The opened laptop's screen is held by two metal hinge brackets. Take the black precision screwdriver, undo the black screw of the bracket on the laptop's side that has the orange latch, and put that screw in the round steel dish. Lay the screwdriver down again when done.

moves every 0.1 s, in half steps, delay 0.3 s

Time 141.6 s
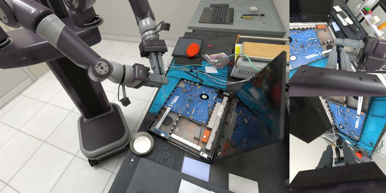C547 R505591354585549520447573543031e406520363 L502587361517558420413471461011e462491416

hold
hold
hold
hold
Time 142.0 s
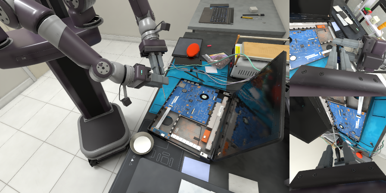C547 R506591355585549520447573543009e407520363 L502587361517558420413471461011e462491416

hold
L498498500500498500515
hold
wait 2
L493488515
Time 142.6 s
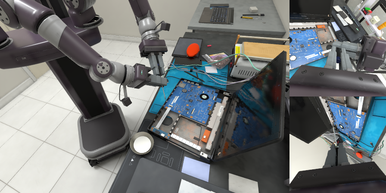C547 R506592355585549520447573543009e407520363 L502587361517558420413471460026e462491416

L488474537
L487464549
L487462551
R483494493500502500500 L489454539500502500500
R461488481500506500500 L491442519
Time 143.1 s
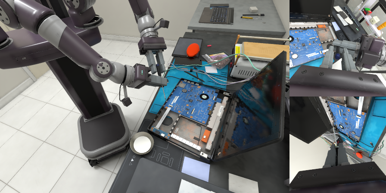C547 R506592354585549520447573543009e407520363 L501583366518558420413471460026e460487420

R436480468500512500500 L505444486500506498500
R417474460500514500500 L523458448499514492500
R409474454500514500500 L535484423499520490500
R406474450500514500500 L542508411497524488500
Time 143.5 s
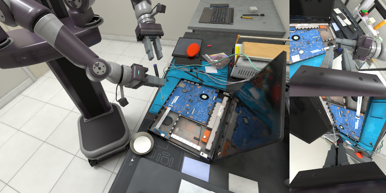C547 R500590352586549517449573545009e402514362 L500573372517558420413471460026e454479422

R406474450500514502500 L544520409497524486496
R407474452500516502500 L544524409497524486500
R409474454500516500500 L544524409497524484494
R415474458500514500500 L544524409497524484500
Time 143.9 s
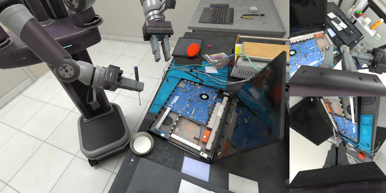C547 R480584342587549507455574550009e389503360 L508572355508556418406478475026e465485414

R425478461500512500500 L544524409497522486500
R434482466500510500500 L546526407497522486500
R442484472500508500500 L544526411497522484500
R450484477500508500500 L540524417497522484500
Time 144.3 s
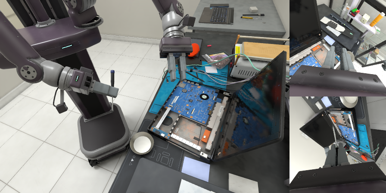C547 R461579332587549497461574555009e378494359 L518578335498555416401487494020e477497402

R461488481500506500500 L535520429497518488500
R467490484500504500500 L528516444497514490500
R477492492500504500500 L518508465497508492500
L505502486
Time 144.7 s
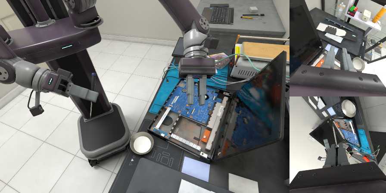C547 R450576326587549491465574558009e371490358 L528584316488555417401497512020e487513391

L498498498
hold
hold
hold
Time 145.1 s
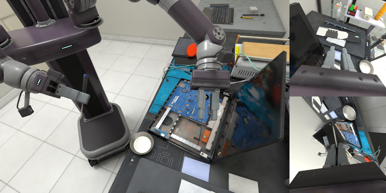C547 R446575324587549489466574558009e370489359 L531586310486554417402500518020e489518388

hold
R498498500 L500498500
hold
Re509496487 Le517472489
R498498500
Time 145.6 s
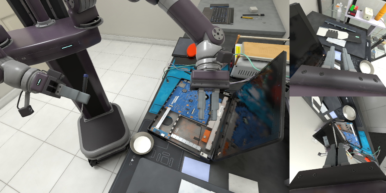C547 R446575324587549489466574558009e370489358 L531586309486554417401501517020e489519388

L496498502
R498498500
R496506500e504506494 L496504502e500512500
R496522500e506520494 L496520502e500528500
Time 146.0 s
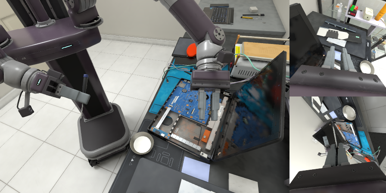C547 R446575324587549489466574558009e370489358 L532586309486554417401501517020e491515387

R498538500e504536496 L498536500e502540498
R498544502e502544498 L498542500e502544498
R498540502e502542498 L498540500e500544498
R496536502e500538498 L496536502e500542500
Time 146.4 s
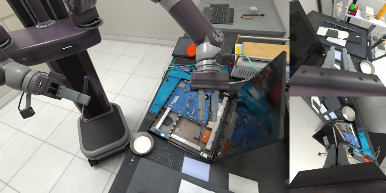C547 R446579324587549489466574558009e371493357 L531590310486554417401501517020e491520387

R496536500e500538498 L496534502e500540500
R498538500e500540498 L498536500e502542498
R498536502e500538500 L498534500e502540498
R498532502e500536500 L498532500e500536500
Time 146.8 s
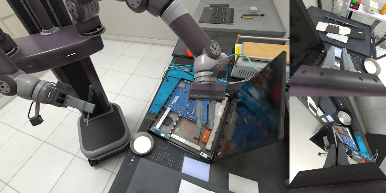C547 R446588324587549489466574558009e371502357 L531599309486554417401501517020e491529387

R498528502e498532500 L498528502e500534500
R498516500e496522502 L496516502e498524500
Re494510502
hold
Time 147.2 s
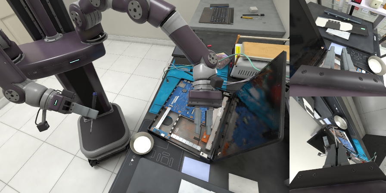C547 R446596324587549489466574558009e371510357 L531607309486554417401501517020e491536387

hold
L498498500
hold
L502508496
